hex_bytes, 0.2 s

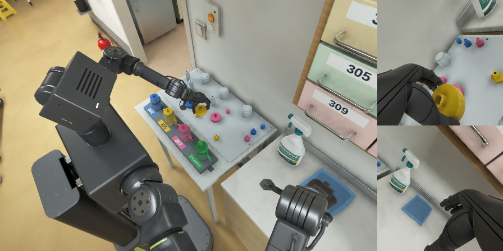R 204 620 186, 0 100 0, 80 0 60, 81, tips 13 -10 103, 18 89 104, 3 90 105, -11 90 102, -24 88 86. L -65 876 724, 1 100 1, -96 1 -29, 51, tips 13 -2 105, 20 -66 105, 5 -65 105, -8 -34 50, -18 -33 45. Base. Camera 1009, -12 80 58, 99 15 0

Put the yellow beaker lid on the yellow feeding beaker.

8008008008008008000008008008008008008008008008008008008008008008006D6A317A68008008008C4800800800800800800800800800800800800800800800800800800
